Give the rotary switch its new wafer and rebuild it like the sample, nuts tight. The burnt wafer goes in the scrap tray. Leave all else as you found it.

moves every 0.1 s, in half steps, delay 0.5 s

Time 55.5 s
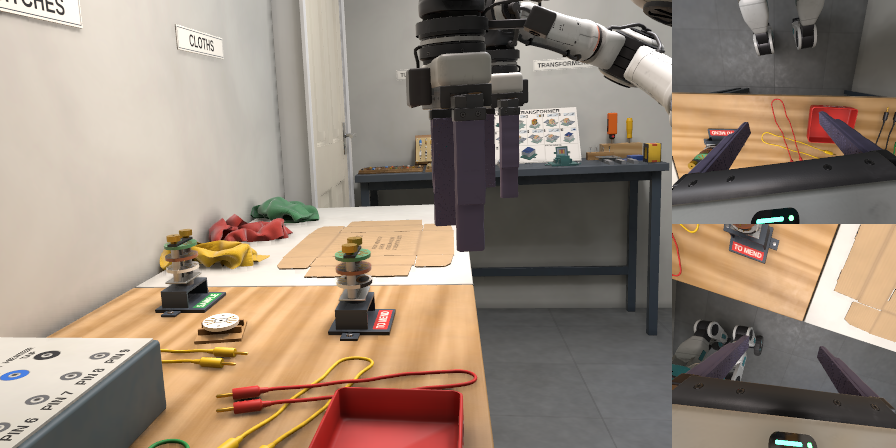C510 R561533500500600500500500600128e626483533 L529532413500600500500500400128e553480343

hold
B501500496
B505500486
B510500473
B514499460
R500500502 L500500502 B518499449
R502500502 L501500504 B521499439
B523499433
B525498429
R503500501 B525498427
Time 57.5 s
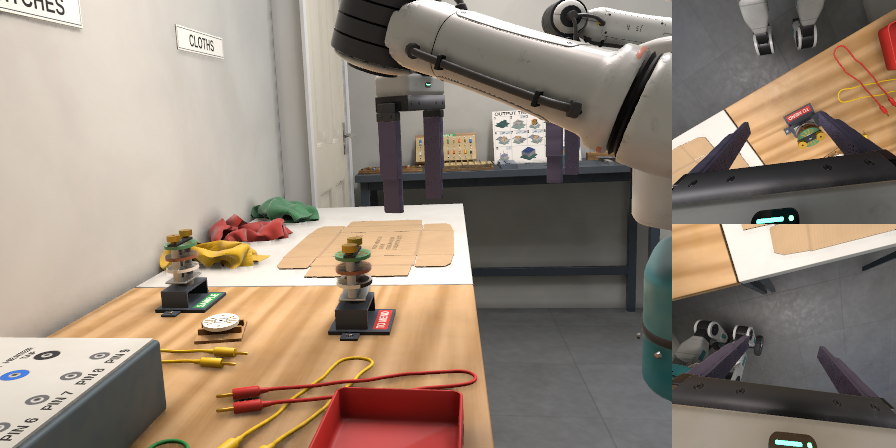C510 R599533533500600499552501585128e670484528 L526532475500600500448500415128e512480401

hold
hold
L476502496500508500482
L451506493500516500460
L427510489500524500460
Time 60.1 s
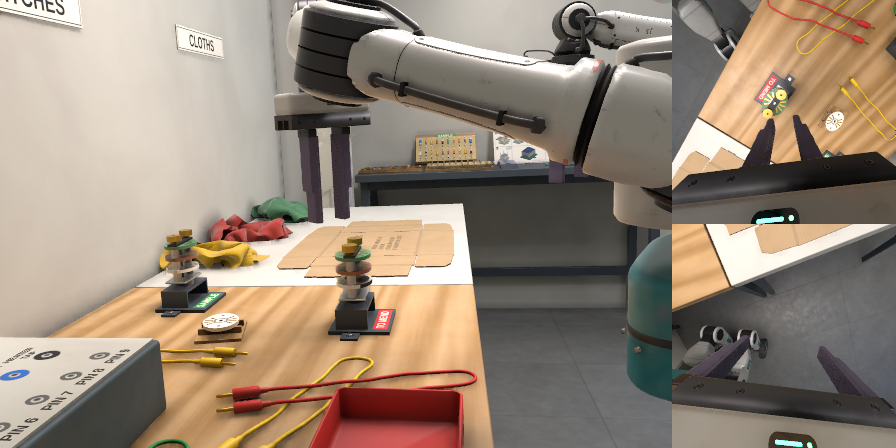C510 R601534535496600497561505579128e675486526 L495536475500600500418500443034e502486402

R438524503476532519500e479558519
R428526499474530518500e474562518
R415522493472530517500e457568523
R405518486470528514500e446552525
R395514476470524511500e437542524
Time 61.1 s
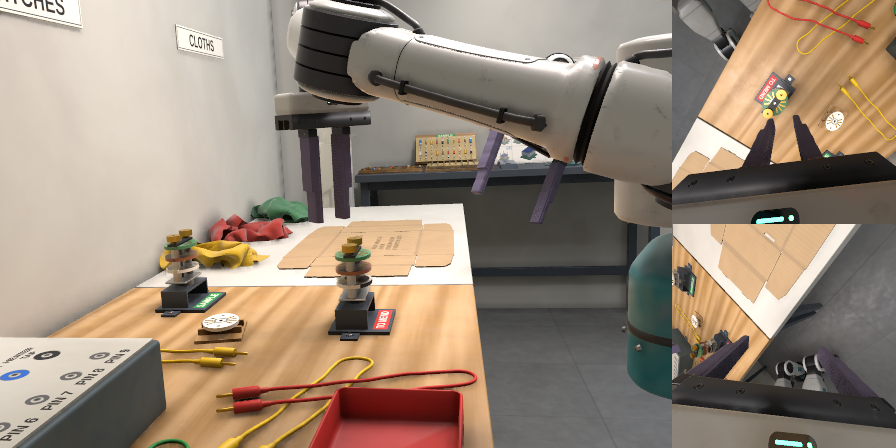C510 R571546537457586472583550525128e666516535 L495537475500600500418500443034e502486402

R438502450493504485500e422470508
R457504458499502480500e427460504
R472506471504500476500e439452500
R485508484510500474500e443444499
R493506495513502474500e451440493 Le500502500
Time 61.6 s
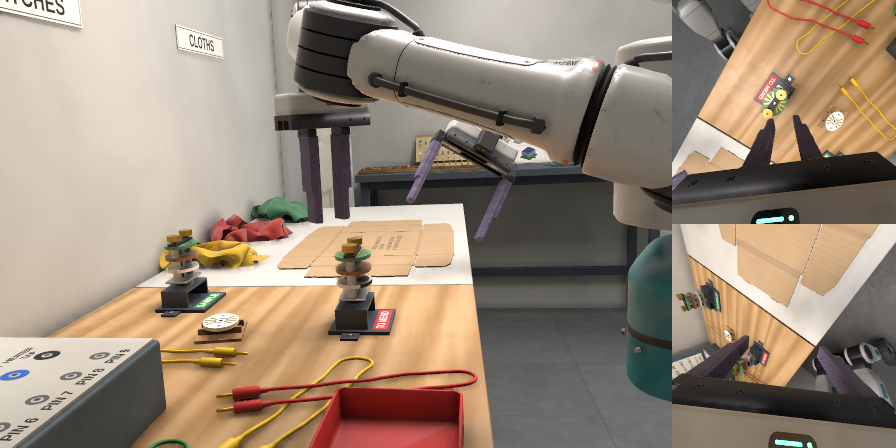C510 R539548524452578460586551499128e638521541 L495536475500600500418500443034e502486402

R499500506516504475500e459438489
R504494515518506478500e462436487
R506490523519508480500e468440485
R508486529519510480500e474442483
R510482533519510482500e477440480
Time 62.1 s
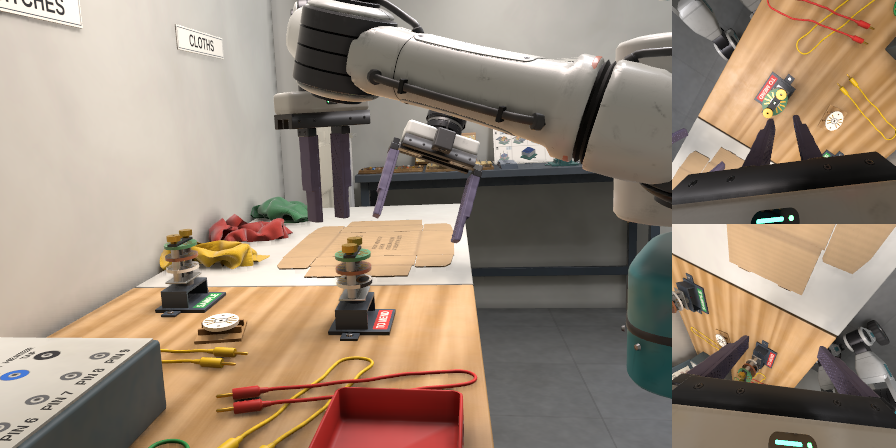C510 R530549515468587461594534499128e624510542 L495536475500600500418500443034e502486402

R512478534519512485500e485448481
R512476534519512488500e488454481
R510478533517510489500e491458482
R510478528514510492500e492464483
R510480523512510493500e496470485
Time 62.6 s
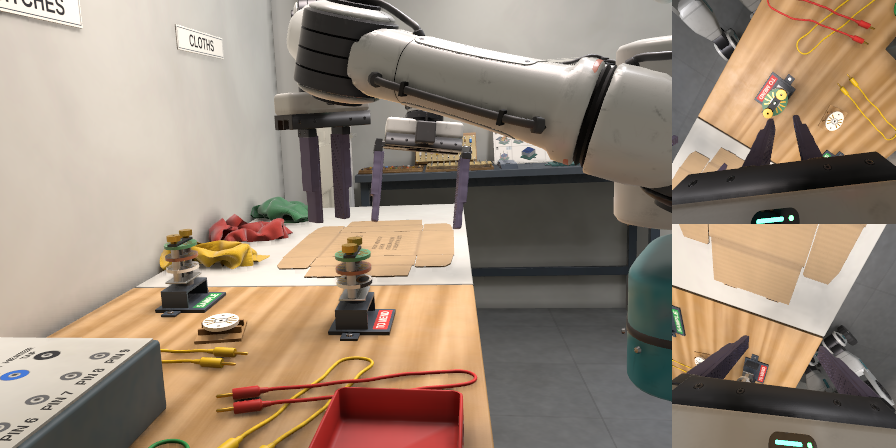C510 R531547520487597478599512496128e614493538 L495536475500600500418500443034e502486402

R508484519509508495500e497478490
R506488513506504498500e498486494
R502494506
R501500502502500499500
hold
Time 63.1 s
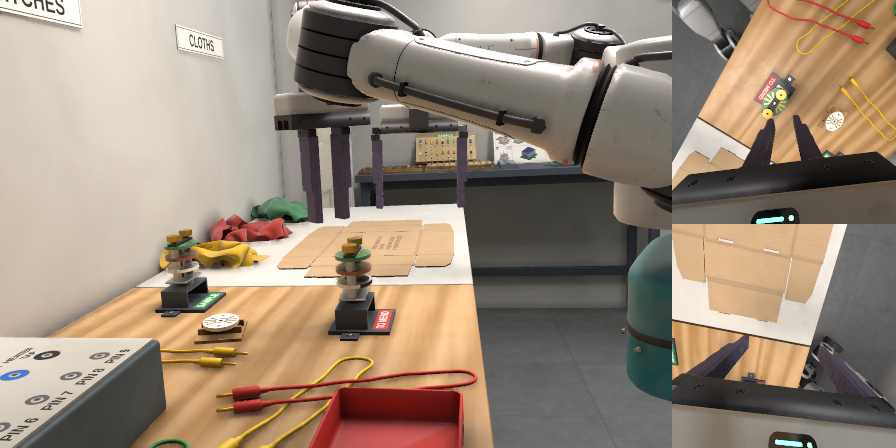C510 R534541529497600495599502486128e610481533 L495536475500600500418500443034e502486402

hold
R500500500 L514506479500520500500
L528516458500540500500
L530526454500542500500
L527534460500536500500
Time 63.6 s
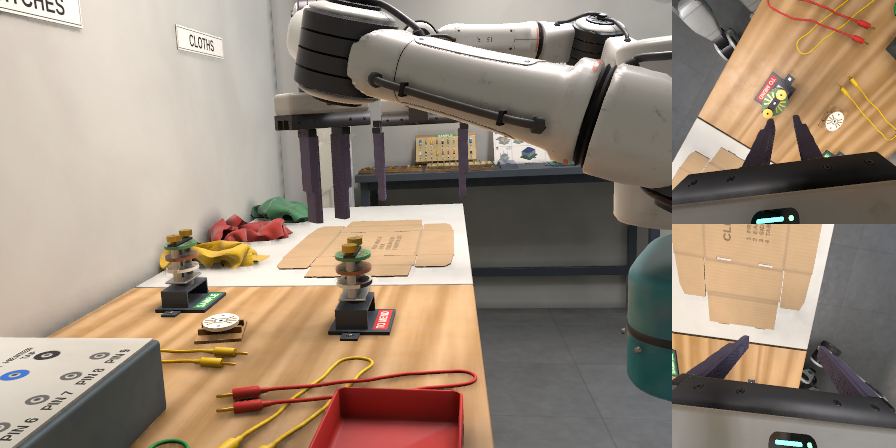C510 R535539532500600500598500483128e610477531 L495536475500600500418500443034e502486402

L515536478499522498500
L504530492499508498466
L500518500
hold
hold
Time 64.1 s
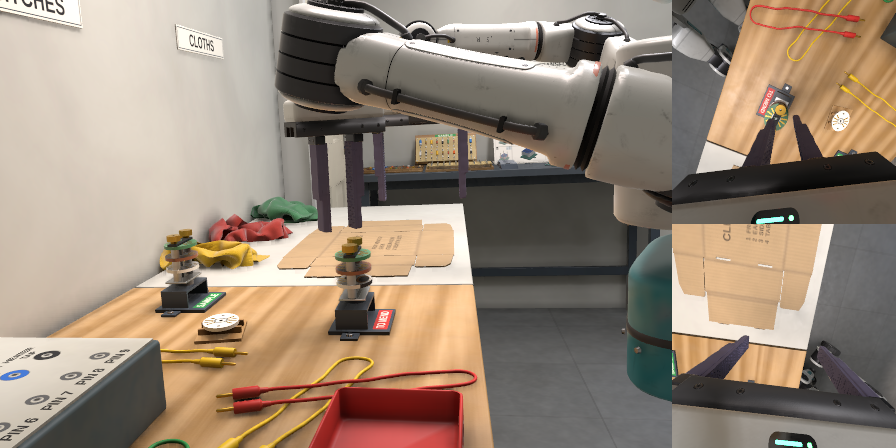C510 R535539532500600500598500483128e610477531 L499540468499600500407499463034e498488394

hold
hold
hold
hold
L500500500500452500500
